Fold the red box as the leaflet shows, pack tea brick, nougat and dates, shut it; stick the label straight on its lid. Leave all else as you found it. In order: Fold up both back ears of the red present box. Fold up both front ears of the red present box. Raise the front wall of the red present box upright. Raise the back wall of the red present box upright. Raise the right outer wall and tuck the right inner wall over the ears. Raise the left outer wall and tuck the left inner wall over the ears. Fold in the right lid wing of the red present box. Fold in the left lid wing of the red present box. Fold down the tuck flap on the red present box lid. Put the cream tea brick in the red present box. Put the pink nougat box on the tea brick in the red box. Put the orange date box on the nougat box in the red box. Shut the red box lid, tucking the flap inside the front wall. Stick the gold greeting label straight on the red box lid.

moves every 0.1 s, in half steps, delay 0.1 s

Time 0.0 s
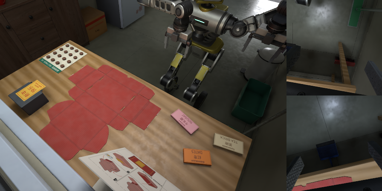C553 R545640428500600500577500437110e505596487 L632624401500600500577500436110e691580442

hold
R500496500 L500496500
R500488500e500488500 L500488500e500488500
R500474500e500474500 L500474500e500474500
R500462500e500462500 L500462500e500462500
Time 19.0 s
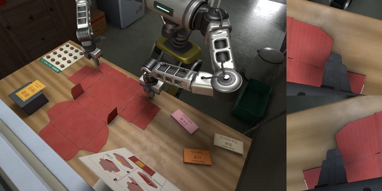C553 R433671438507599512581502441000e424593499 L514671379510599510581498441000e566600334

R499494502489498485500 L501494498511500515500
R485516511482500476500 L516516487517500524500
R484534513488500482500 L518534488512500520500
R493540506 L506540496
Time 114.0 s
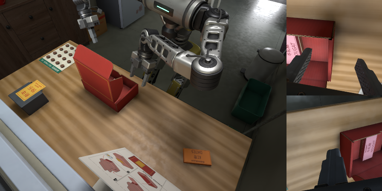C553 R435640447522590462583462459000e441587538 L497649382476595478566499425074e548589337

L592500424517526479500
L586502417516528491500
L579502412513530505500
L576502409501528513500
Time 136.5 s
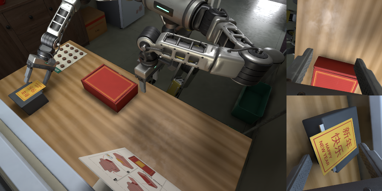C553 R370654383457569442459428445080e425586473 L508630361504600505439507421070e574579333

hold
hold
R500502500500500500460
R500500500500500500460
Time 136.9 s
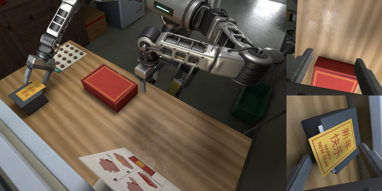C553 R370654383457569442459428445075e425587473 L508630361504600505439507421070e574579333

R500500500500500500460
R494494493497500501460
hold
hold
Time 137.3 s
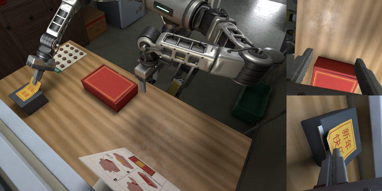C553 R369654383457569442459428445000e425587473 L508630361504600506439507421070e574579333

L500500500
hold
hold
hold
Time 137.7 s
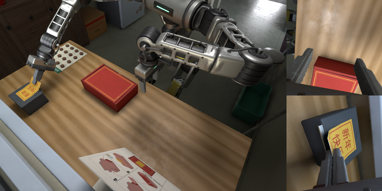C553 R370654383457569442459428445000e425587473 L508630361504600505439507421070e574579333

R501472503
R505440504503500499500
R507414498503500497500
R513408490506500496500
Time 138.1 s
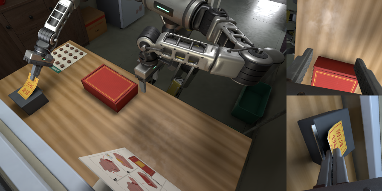C553 R370645383457570443458428444000e425583475 L508630361504600505439507421070e574579333

R536422501508500495500
R563444520508500495500e505442532
R577470538507502494500e505446547
R588490545507502494500e503468555
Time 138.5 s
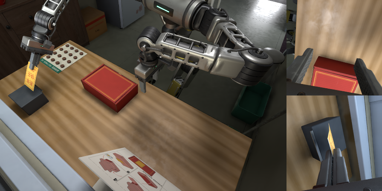C553 R380630385459574447456433440000e426572479 L508630361504600506439507421070e574579333

R591500548507500492500e499490558
R591500548507500492500
R591498548508502495500
R592500546508502495500
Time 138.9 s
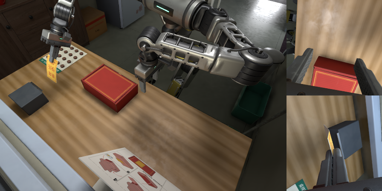C553 R400629396463579451452438437000e426568491 L508630361504600506439507421070e574579333

R591500548507500494500
R591500548507500492500e507486531
R591500548509500493500e508484523
R591502542e508486514
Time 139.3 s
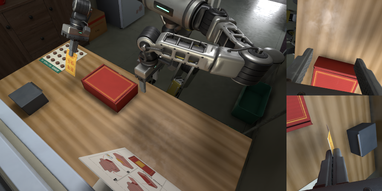C553 R419628406466583456450444434000e428565499 L508630361504600506439507421070e574579333

R591508509497500501500
R587516476489502506500
R584520455485500511500
R583520451482500512500
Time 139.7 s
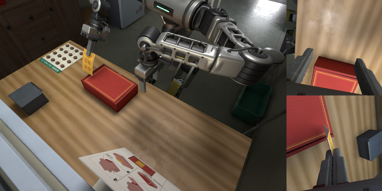C553 R439630406463580453451440437000e428562495 L508630361504600505439507421070e574579333

R583518453482500512500e509508388
R576516454483500511500e516510391
R546510470489500506500
R515502489
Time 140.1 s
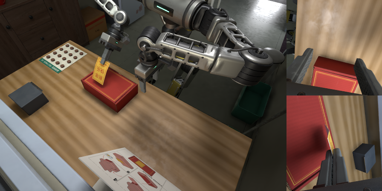C553 R455634396456570443457428445000e430564471 L508630361504600505439507421070e573579333

hold
hold
R498520499
R497536501
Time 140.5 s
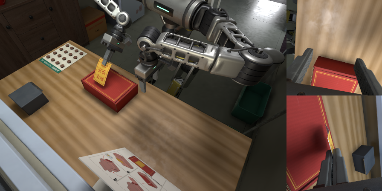C553 R456634395456569443458428446000e430565468 L508630361504600505439507421070e573579333

R497534501
R501524503
R510526513
R517536522
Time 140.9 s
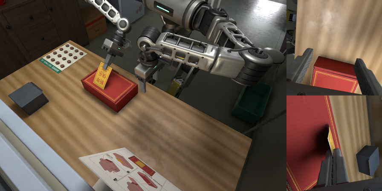C553 R456641396456569443457428446000e429569466 L508630361504600505439507421070e574579333

R517540522
R514540518e499526485
R508538512
R504532506
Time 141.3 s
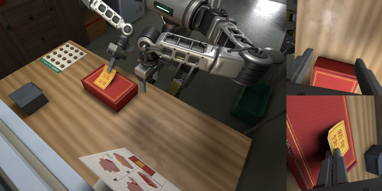C553 R459650400456569443457428445000e429576463 L508630361504600505439507421070e574579333

R503524503
R501516503
R500510500
R500504500
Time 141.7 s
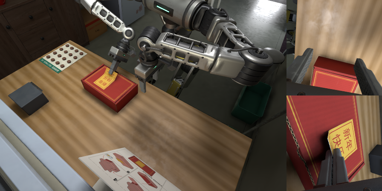C553 R460655401456569443457428445000e429580461 L508630361504600505439507421070e574579333

hold
hold
R498494499
R499492497500500500514
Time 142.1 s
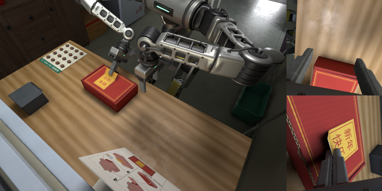C553 R460655401456569443457428445000e429580461 L508630361504600505439507421070e574579333

R499494497
hold
hold
R501498503500500500504
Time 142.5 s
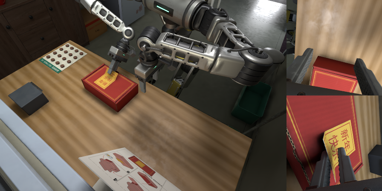C553 R460654400456569443457428445014e429579462 L508630361504600505439507421070e574579333

R504494506
R508488512500500500508
R517488522
R523488530503500499493
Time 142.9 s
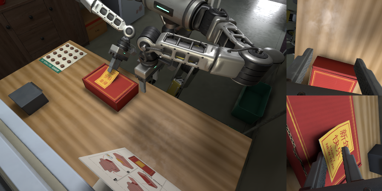C553 R461652402456569443457428445026e429579462 L508630361504600506439507421070e574579333

R510478513509500493500e500468511
R489470489518500488500
R477480472531500480500
R470496461539500470500
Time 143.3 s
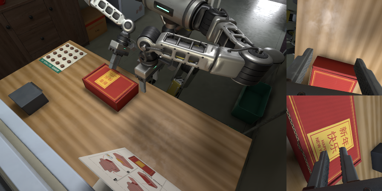C553 R461647403461578451453437438019e429573464 L508630361504600505439507421070e574579333

R468504455541500466500
R467506457541500466500
R469510458543500467500
R474518462540500468500
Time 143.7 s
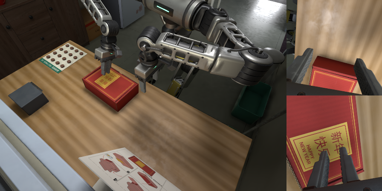C553 R454648394482596478441471424019e430568465 L508630361504600505439507421070e574579333

R481532471532500474500
R488544482522498481500
R492544493513498490500
R497534497
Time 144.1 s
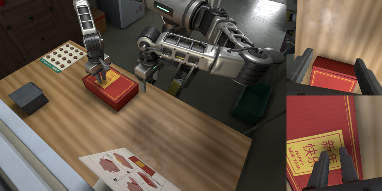C553 R450656388500600499439499421019e433576455 L508630361504600505439507421070e574579333

R500520500
R499504502
R504492506
R511482517
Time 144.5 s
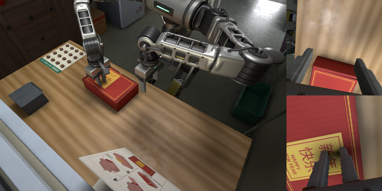C553 R450658388500600500439500421019e433579454 L508630361504600505439507421070e574579333

R534482545
R551494569
R538514551
R516526519e500502500
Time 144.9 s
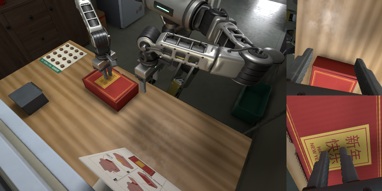C553 R458656398500600499439500421019e431575459 L508630361504600506439507421070e574579333

R503520503
hold
hold
hold
R501466498502500501500
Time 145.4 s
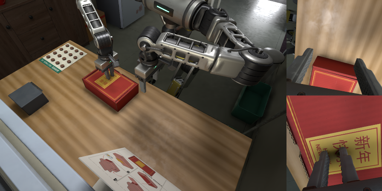C553 R459659399500600499439499421019e431575460 L508630361504600505439507421070e574579333

R503426497502500501540
R513408488500500500540
R524412483500500500540
R530416477500500500515
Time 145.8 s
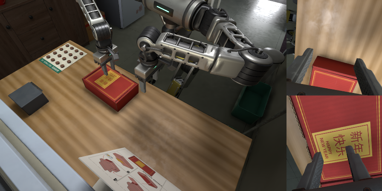C553 R460646398500600500439500421055e432569461 L508630361504600505439507421070e574579333

R530422477
R518452486
hold
hold
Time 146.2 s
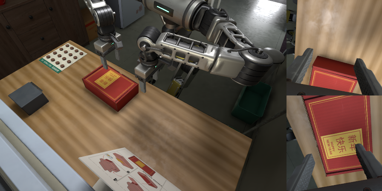C553 R466630394500600500439500421070e435562458 L508630361504600505439507421070e574579333

R500502500
hold
hold
hold
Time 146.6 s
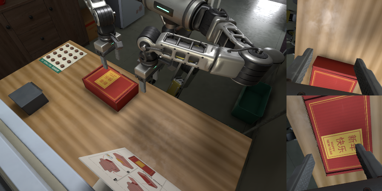C553 R466630394500600500439500421070e435562458 L508630361504600505439507421070e574579333

hold
hold
hold
hold
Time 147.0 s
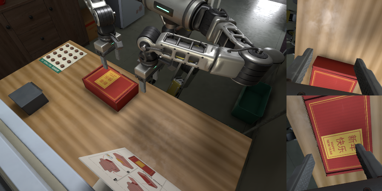C553 R466631394500600500439500421070e435562458 L508630361504600505439507421070e574579333

done
